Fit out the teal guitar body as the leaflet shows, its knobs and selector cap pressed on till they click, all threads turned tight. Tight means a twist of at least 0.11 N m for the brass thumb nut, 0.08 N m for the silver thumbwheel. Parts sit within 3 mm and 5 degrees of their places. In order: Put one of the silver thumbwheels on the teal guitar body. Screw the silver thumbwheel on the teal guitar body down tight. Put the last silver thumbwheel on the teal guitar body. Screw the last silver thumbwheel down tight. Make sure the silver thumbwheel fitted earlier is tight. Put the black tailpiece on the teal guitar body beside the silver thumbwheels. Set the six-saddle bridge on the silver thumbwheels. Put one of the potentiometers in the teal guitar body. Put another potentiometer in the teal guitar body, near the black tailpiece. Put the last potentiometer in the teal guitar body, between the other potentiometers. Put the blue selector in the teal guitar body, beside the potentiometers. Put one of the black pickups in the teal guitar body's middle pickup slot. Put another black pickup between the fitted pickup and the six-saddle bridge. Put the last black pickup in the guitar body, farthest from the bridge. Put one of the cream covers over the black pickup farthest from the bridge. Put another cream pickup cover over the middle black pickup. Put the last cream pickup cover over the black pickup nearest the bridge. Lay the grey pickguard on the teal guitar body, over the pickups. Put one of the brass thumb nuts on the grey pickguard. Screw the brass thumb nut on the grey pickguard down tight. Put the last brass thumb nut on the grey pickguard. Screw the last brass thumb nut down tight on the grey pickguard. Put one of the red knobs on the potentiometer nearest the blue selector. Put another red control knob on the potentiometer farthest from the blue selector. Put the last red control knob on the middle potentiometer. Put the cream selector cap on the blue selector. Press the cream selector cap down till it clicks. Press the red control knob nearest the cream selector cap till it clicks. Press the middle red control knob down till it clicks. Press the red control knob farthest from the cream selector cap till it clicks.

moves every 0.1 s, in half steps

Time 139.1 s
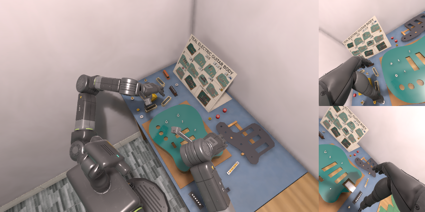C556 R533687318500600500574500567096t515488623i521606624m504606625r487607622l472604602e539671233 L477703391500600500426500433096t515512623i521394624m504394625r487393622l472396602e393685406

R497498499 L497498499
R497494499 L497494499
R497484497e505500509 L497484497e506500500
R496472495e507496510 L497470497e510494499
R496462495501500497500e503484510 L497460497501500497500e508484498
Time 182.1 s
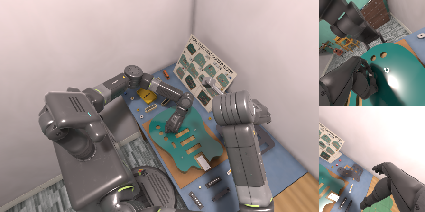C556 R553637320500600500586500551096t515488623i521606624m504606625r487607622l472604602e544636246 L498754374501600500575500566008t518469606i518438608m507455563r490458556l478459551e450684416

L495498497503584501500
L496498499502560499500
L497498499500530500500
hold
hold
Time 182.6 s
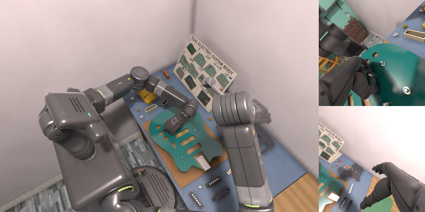C556 R553637320500600500586500551096t515488623i521606624m504606625r487607622l472604602e544636246 L497754374500600500594500534008t518469606i518438608m507455562r490458556l478459551e458682411

hold
Lt499496498i501506497
Lt500499500i500502500
Lt500501500i500499500
L497498499500496500500t500502500i500498500
L498498501500492500500t500503500i500498500
L498496501500486500500t500503500i500498500
L498492501500470500500t499504500i499496500
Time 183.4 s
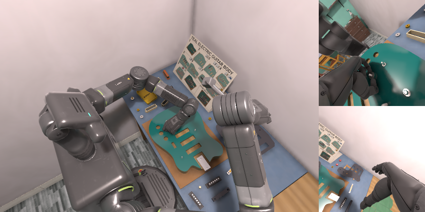C556 R553637320500600500586500551096t515488623i521606624m504606625r487607622l472604602e544636246 L497754374500600500592500538011t518472606i518435608m507455562r490458556l478459551e457682411

L498490501500448500500m500501503r500501502l500501502e471498522
L498486501500420500500m500502507r500501504l501503503e451494537
L499482503500398500500m500501508l500502505
L499486503499388498500m500501507r500501506
L499492503499384498500m500500505l500500502
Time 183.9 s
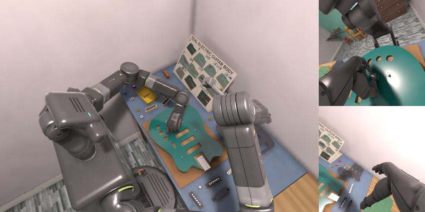C556 R553637320500600500586500551096t515488623i521606624m504606625r487607622l472604602e544636246 L498751374500600501539499592016t517475606i517432608m507457570r490459561l478461556e442682421

L499496503499382498500r500501505l501500502e401494540
L499498503499386498500m500500502r500500502
L499498503499398498500r500500502l501500502
L496498501497412499500l500500502
L497496499497420499500e446508507
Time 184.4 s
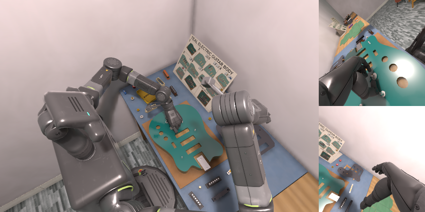C556 R553637320500600500586500551096t515488623i521606624m504606625r487607622l472604602e544636246 L498751375500600501446499584016t517475606i517432608m507457574r490460566l479461558e421680429

L497498497499420498500e444538495
L497498499500420500500e443568480
L498498501500416500500e449586466
L497502503500410500500e464584459
L496504501502404499500
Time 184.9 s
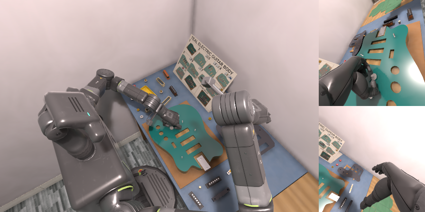C556 R553637320500600500586500551096t515488623i521606624m504606625r487607622l472604602e544636246 L497751375500600500405500532016t517475606i517432608m507457574r490460566l478461559e408697423

L498508501502396499500
L497514499502390499500
L497514499502404499500
L497510497502426499500
L497506499501458502500
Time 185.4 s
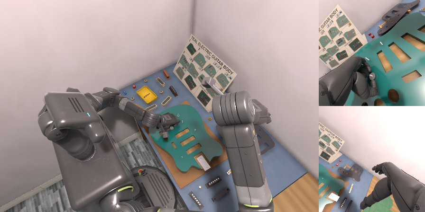C556 R553637320500600500586500551096t515488623i521606624m504606625r487607622l472604602e544636246 L497754375501600500419501441016t517475606i517432608m507457574r490460566l478461559e412716407

L497504499501484502500
hold
hold
L497498499501502502500t500498500i500502499
Lt501495500i501505500
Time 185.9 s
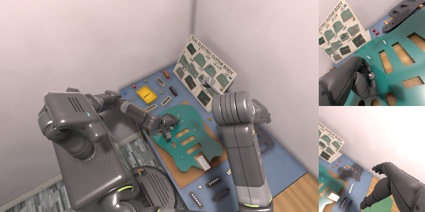C556 R553637320500600500586500551096t515488623i521606624m504606625r487607622l472604602e544636246 L497754375501600500424500435016t517475606i517432608m507457574r490460566l478461559e414718405

L499498498500504500500i501505500
L500498500500506500500t500496500i500505500
L498498501500510500500i501505500
L498498501500518500500t499503500i500505500
L500500500500534500500t500501499i501502499e482470531
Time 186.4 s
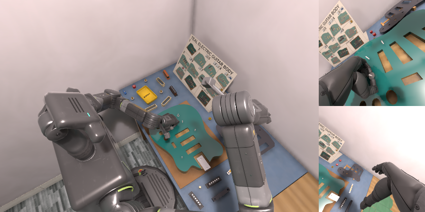C556 R553637320500600500586500551096t515488623i521606624m504606625r487607622l472604602e544636246 L497754375500600500418500442008t517471607i518438609m507457574r490460566l478461559e413716407

L500500500500552500500t501497498i501504497m500500498r500500498l501500499
L499500498500574500500t501492497i502507495m500500497r500500497l501500497
L499498498500592500500t500492497i501508496m500500497
L501498497497598499500t500492497i501510496m500500497r500500497
L501498497498596501500m500500497r500500497l501499498
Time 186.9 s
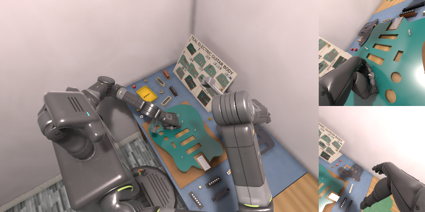C556 R553637320500600500586500551096t515488623i521606624m504606625r487607622l472604602e544636246 L497754375500600501400500509007t518470606i518438608m507457571r490460563l479461556e407701420

L499498498500590500500m500500497l501499498e523430541
L499500498499582498500m500500497r500500497l500499498
L499500498500578500500
L499500498500580500500m500500497r500499497l500500498
L499500498500582500500
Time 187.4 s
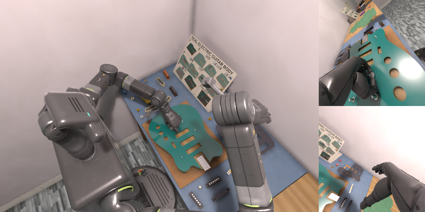C556 R553637320500600500586500551096t515488623i521606624m504606625r487607622l472604602e544636246 L498754375500600501429500571007t518469606i518438608m507457567r490460559l479460554e416689426

L499500498500590500500m500500497r500499498l500499498
L499500496501600502500
L499500496501604502500m500499498r499499498
L497500497501604502500
L497500497501606502500e592496465
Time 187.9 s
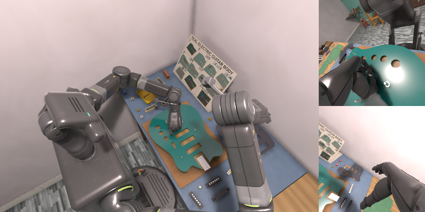C556 R553637320500600500586500551096t515488623i521606624m504606625r487607622l472604602e544636246 L498754374501600500518500598007t518469606i518438608m507456563r490458556l478459552e435690421

L497500497501604502500m500499500r500498499l500499499
L495498497501590502500e575484466
L496498499503572501500
L497498499503546501500
hold
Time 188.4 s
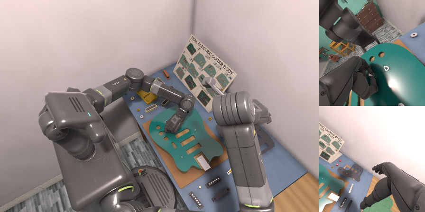C556 R553637320500600500586500551096t515488623i521606624m504606625r487607622l472604602e544636246 L498754374500600500577500564007t518469607i518438608m507455563r490457556l478458551e451687414

L498498501500504500500
hold
Lt499493496i502509495
Lt500497498i501504498
Lt500501500i500500501
Li500499500
L498498501500498500500t500502500i500498500
L498498501500494500500t500503500i500498500
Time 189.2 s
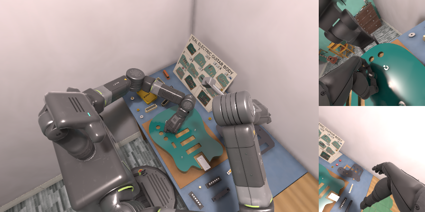C556 R553637320500600500586500551096t515488623i521606624m504606625r487607622l472604602e544636246 L498754374500600500579500562010t519471607i518436609m507455563r490457556l478458551e452687413

L497498499500488500500t499505500i499496500
L497494499499474498500t499504500i499494499m500501505r500502504l500502503
L498492501500456500500t499502500i499496499m500501506l500501503e469494522
L499488503500432500500m500500506r500502507l501502506
L499484503500412500500m500500506r500500504l501501503
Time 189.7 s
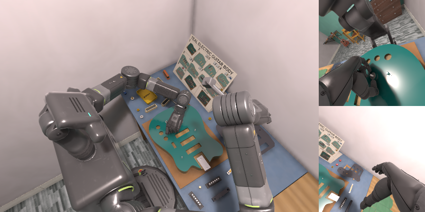C556 R553637320500600500586500551096t515488623i521606624m504606625r487607622l472604602e544636246 L498753374500600500554500584016t518475607i517431608m507456568r490459560l478459554e445687418

L497488503499402498500m500500505r500500503
L497494503499398498500r500500502l500500502e412498534
L499504503499398498500m499500502r500500502
L498512501499398498500r500500502
L498514501499412498500r500500502l500500502
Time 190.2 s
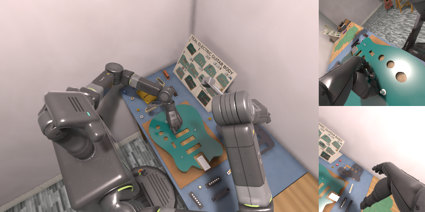C556 R553637320500600500586500551096t515488623i521606624m504606625r487607622l472604602e544636246 L498753375500600501457499590016t517475607i517431608m506456574r490459564l478460558e423687426

L498510501500430500500
L497506499498456501500r500501501
Lr500501501l501501501
hold
Lt502503500
Li500501500
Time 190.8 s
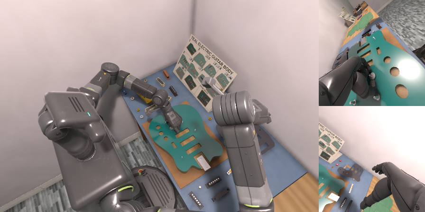C556 R553637320500600500586500551096t515488623i521606624m504606625r487607622l472604602e544636246 L498754375500600500435500576014t516473606i517431608m506456574r490460566l479461560e417687427

Lt501502500i501505500
hold
Li501505500
Li500505500
Li500505500
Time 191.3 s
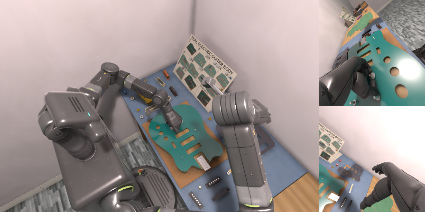C556 R553637320500600500586500551096t515488623i521606624m504606625r487607622l472604602e544636246 L498754375500600500435500576010t516472606i518437608m506456574r490460566l479461560e417687427

Li500505500
Li501505500
Lt501498500i501503498r500500499l500500499
Lt502493498i502508495m500500498r500500497l500500498
Lt502487495i502512492m501500497l501500497
Lt501488495i502513492r500500497
Lt502487494i503516491m500500497r500500497l501499497
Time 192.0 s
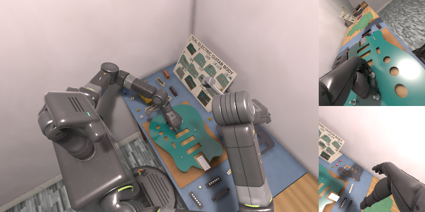C556 R553637320500600500586500551096t515488623i521606624m504606625r487607622l472604602e544636246 L498754375500600500435500576007t517470606i518439608m507456571r490460563l479461557e416687427

Lm500500497r500500497
Lm500500497r500500497l500500498
L497502499502504499500m500500497r500500497l500500498
L497502499502508499500e507494502
L497502499500528500500t501488494m500500497r500499497l500499498
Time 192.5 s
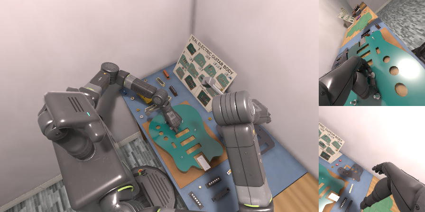C556 R553637320500600500586500551096t515488623i521606624m504606625r487607622l472604602e544636246 L498754375500600500436500577007t517469606i518439609m506456567r490460559l479461554e417686427

L497502497500554500500
L497502497500572500500m500500497l500499498
L497502497500578500500
L497502497500560500500m500499498r499499499l500499499
L495502497500530500500
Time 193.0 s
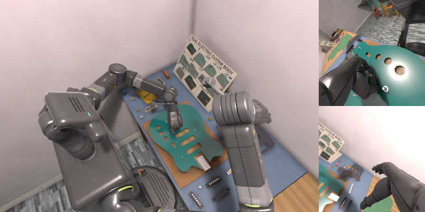C556 R553637320500600500586500551096t515488623i521606624m504606625r487607622l472604602e544636246 L498754374501600500486500599007t520469606i518439609m506456563r490459557l479459552e428687424

hold
Lt497487493r500498499l500499499
Lt497488494i503516491r500499499
Lt499495498i502508497
Lt500501500i499500500r500501501l500501501
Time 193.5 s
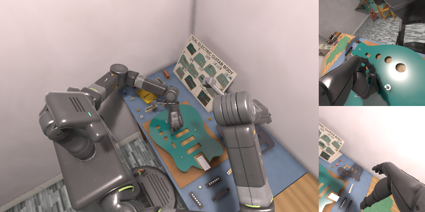C556 R554637320500600500586500551096t515488623i521606624m504606625r487607622l472604602e544636246 L499754374501600500489500599008t519469607i521438610m506455563r490458556l478458551e429688424

Li496499499r500501501
Lt502502500i498498499
Lt501503500i499498499
L497500499t500505500i499496500
Lt499505500i499493500m500501505r500501502l500500502
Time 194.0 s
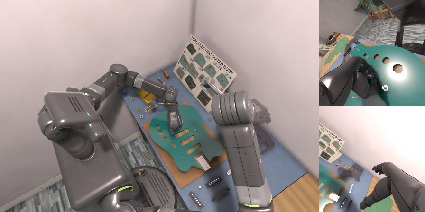C556 R553637320500600500586500551096t515488623i521606624m504606625r487607622l472604602e544636246 L498754374500600500490500600012t520473606i517436608m506455563r490459557l478459552e429688424

Lt498502500i499493499m500501506r500501506l501500503
Lt498500500i499494499m500500507l501501503
Lm500500506l501502504
Li500501500m500500505r500500502
L497496499i500503501m500501504r500500502l501501503
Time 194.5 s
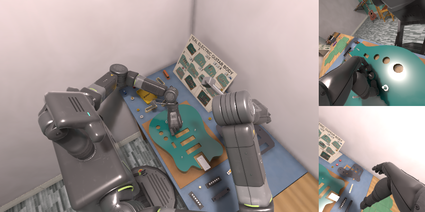C556 R553637320500600500586500551096t515488623i521606624m504606625r487607622l472604602e544636246 L498754374500600500491500600017t518475606i517429607m506456573r490460563l479461557e429688424

Lt499500500r500500502l500500502
Li500502500r500500502
L500494500r500500502l500500502
L500490500
L497484499
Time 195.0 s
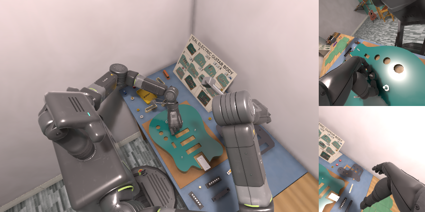C556 R553637320500600500586500551096t515488623i521606624m504606625r487607622l472604602e544636246 L498753374500600500491500600016t517475606i517432608m506457574r490460566l479461560e429687424

L497478499
L496460501500494500500
L492440502500486500500
L485434507500470500500e461462523
L478440511500452500500
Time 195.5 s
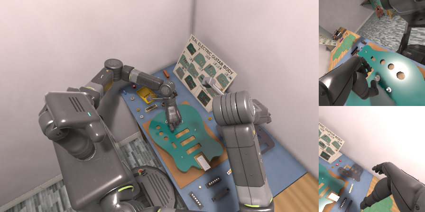C556 R553637320500600500586500551096t515488623i521606624m504606625r487607622l472604602e544636246 L496740376500600500474500597016t517475606i517432608m506457574r490460566l479461560e424682428

L471456514500438500500
L469468516500432500500
L471482515498436501500
L476492512498446501500
L483502507500462500500
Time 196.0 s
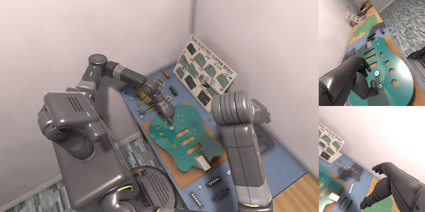C556 R553637320500600500586500551096t515488623i521606624m504606625r487607622l472604602e544636246 L489735380500600500428500569016t517475606i517432608m506457574r490460566l479461560e405675431

L490506503500476500500
L494506500500488500500
hold
hold
hold
Le497508499
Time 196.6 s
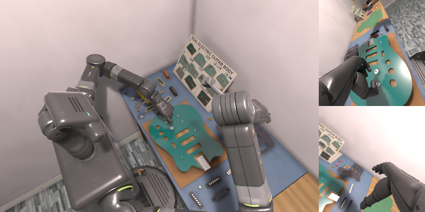C556 R553637320500600500586500551096t515488623i521606624m504606625r487607622l472604602e544636246 L488736380500600500422500563016t517475606i517432608m506457574r490460566l479461560e402675431

Le493528492
Le489544487
Le489548485
Le490548482
Le491550480
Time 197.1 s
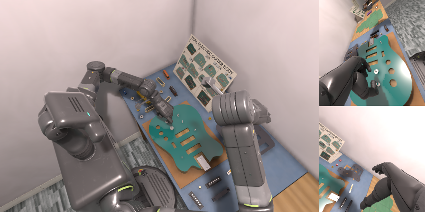C556 R553637320500600500586500551096t515488623i521606624m504606625r487607622l472604602e544636246 L488736380500600500423500563016t517475606i517432608m506457574r490460566l479461560e400685428

Le493552477
L499500498e493556473
Le496558468
Le499562463
Le502564460
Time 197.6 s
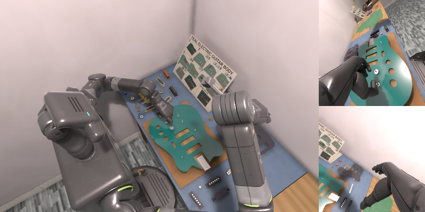C556 R553637320500600500586500551096t515488623i521606624m504606625r487607622l472604602e544636246 L488736380500600500423500563016t517475606i517432608m506457574r490460566l479461560e398700420

Le506566454
Le510568446
Le515566441
Le519564435
Le524562431
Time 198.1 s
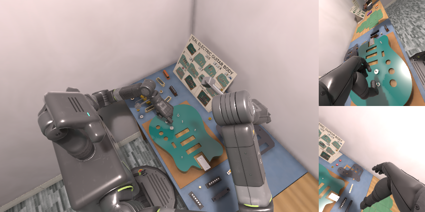C556 R553637320500600500586500551096t515488623i521606624m504606625r487607622l472604602e544636246 L488736380500600500423500563016t517475606i517432608m506457574r490460566l479461560e401718405

L500498500e529558428
Le535552424
Le538546423
Le531532440
hold
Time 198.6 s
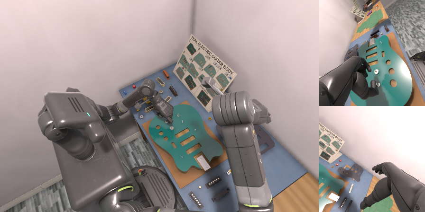C556 R553637320500600500586500551096t515488623i521606624m504606625r487607622l472604602e544636246 L488736380500600500422501563016t517475606i517432608m506457574r490460566l479461560e409731386

hold
hold
L484498509500498500500t500502500i500498500e478494516
L466496519500496500500e454486527
L446494530500492500500e436486523
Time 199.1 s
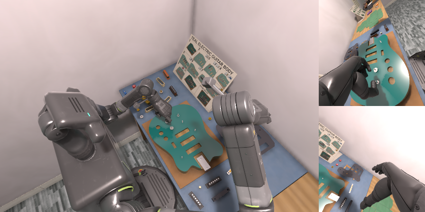C556 R553637320500600500586500551096t515488623i521606624m504606625r487607622l472604602e544636246 L485736382500600500422500562018t517476606i517430608m506457574r490460566l479461560e405730388

L429494541500490500500e426488511
L411498551500490500500e411486499
L401500559500488500500e402482489
L401510559500488500500e405482478
L406526555501490502500e414484468
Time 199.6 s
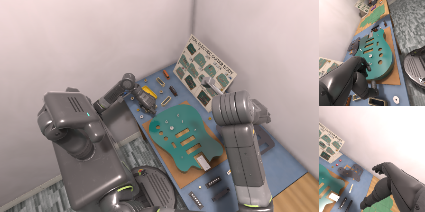C556 R553637320500600500586500551096t515488623i521606624m504606625r487607622l472604602e544636246 L465735394501600500416501554018t517477606i517430608m506457574r490460566l479461560e381726387

L427546542499492503500
L451560530501494502500
L474570517
L488570508
L496554501
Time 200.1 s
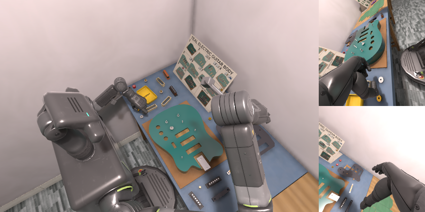C556 R553636320500600500586500551096t515488623i521606624m504606625r487607622l472604602e544636246 L450752403500600500413500550018t517477606i517430608m506457574r490460566l479461560e370724377

L500534500
L502516499500500500500
L500504500
hold
hold
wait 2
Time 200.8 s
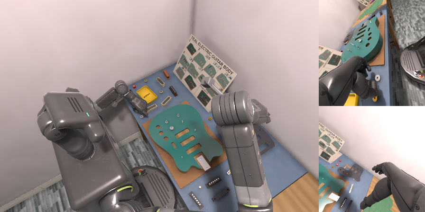C556 R553636320500600500586500551096t515488623i521606624m504606625r487607622l472604602e544636246 L450757403500600500413500550018t517477606i517430608m506457574r490460566l479461560e369725376

L502498499
hold
L502498499
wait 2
L501510497
L501524497e505508488
L501532497e506508486
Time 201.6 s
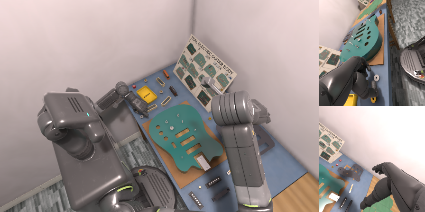C556 R553637320500600500586500551096t515488623i521606624m504606625r487607622l472604602e544636246 L450760403500600500413500550018t517477606i517430608m506457574r490460566l479461560e370726375

L502530499e505506488
L502528499
L500526500
L500518500
L500510500
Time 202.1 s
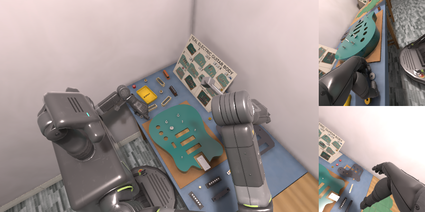C556 R553637320500600500586500551096t515488623i521606624m504606625r487607622l472604602e544636246 L450767403500600500413500550018t517477606i517430608m506457574r490460566l479461560e371727372

hold
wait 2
Lt500495500i500505500
hold
hold
Lt501498500i501505500
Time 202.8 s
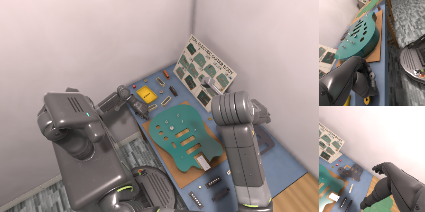C556 R553637320500600500586500551096t515488623i521606624m504606625r487607622l472604602e544636246 L450767403500600500413500550012t517473607i517434608m506457574r490460566l479461560e371727372

Lt501499500i501505500
Lt501498500i501505500
Lt500497500i500505500
Lt500500499i500501499
Lt500497498i501503498m500500498r500500498l500500498
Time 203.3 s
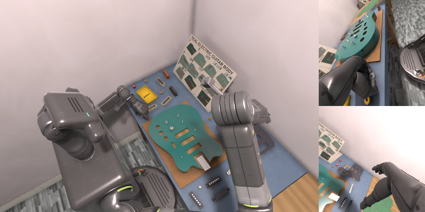C556 R553637320500600500586500551096t515488623i521606624m504606625r487607622l472604602e544636246 L450767403500600500413500550008t518471607i518439608m506457574r490460566l479461560e371727372

Lt500494497i501506496m500500497r500500497l501500497
L500492500t500493497i501507497m500500497
L502476499t500493497i501509496m500500497r500500497l501499497
L506458498500498500500m500500497r500500497
L513442496500496500500m500500497l500500498
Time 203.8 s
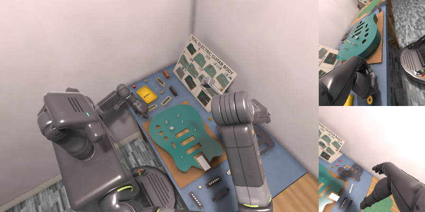C556 R553637320500600500586500551096t515488623i521606624m504606625r487607622l472604602e544636246 L451763403500600500413500549007t518469606i518438608m507457570r490460562l479460556e371726374

L530434490500490500500m500500497r500500497l500500498
L554436485499480498500e541516510
L577444478497472499500t500494497m500500497r500499497l500499498e562526503
L595454470498466501500e580530500
L605466467500464500500e591530494
